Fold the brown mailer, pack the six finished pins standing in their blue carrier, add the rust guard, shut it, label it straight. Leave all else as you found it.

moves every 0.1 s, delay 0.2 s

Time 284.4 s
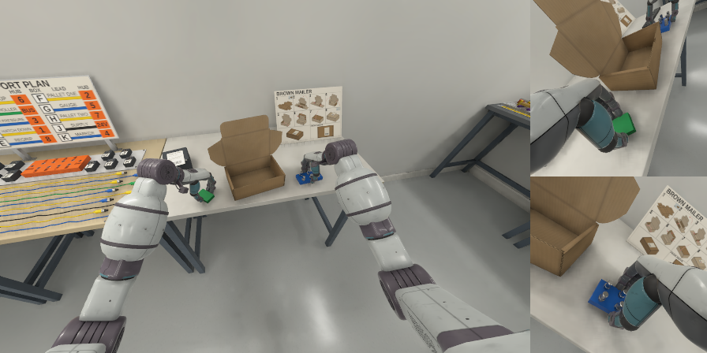C545 R553651403500600500470500595051t521523653i530593654m506594654e597638279 L432651372500600500452500413037t521470653i530414654m506412654e398641251 E493545

R499455500 L502458493t500494499i500506499m500505499
R499446500 L503449492t498515505i500490504m500497502e496489518
R500453500 L503455493t498514505
R501473500 L502475496i500491503m500498502
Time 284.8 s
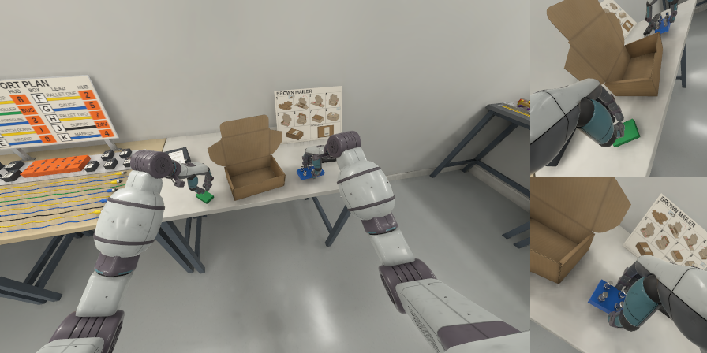C545 R553637403500600501470499595050t522522653i530593654m505593654e598634285 L433637371500600501452500412004t523450649i530430651m506421652e396638255 E493545

Lt500504501
L500501500
Lm500501500
hold
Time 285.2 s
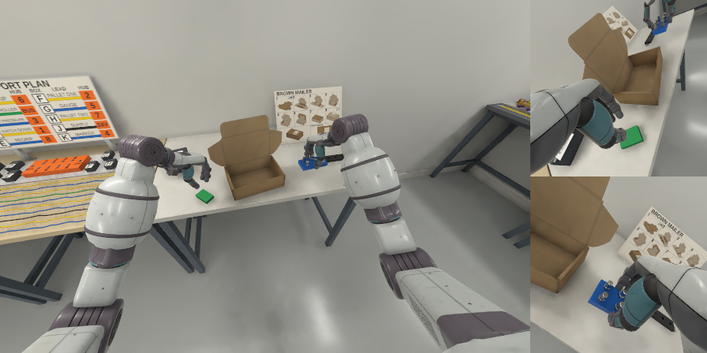C545 R553628403500600500470500595050t522522653i530592654m505593654e598631288 L434628369500600500452500412025t521464653i530419655m506419655e395636258 E493545

hold
R493493495500493500500 L499503500t500501500i500499500m500499500
R486488492500485500500 L499506501500501500500
R482486491500481500500 L498508501t500504500i500497500m500496500
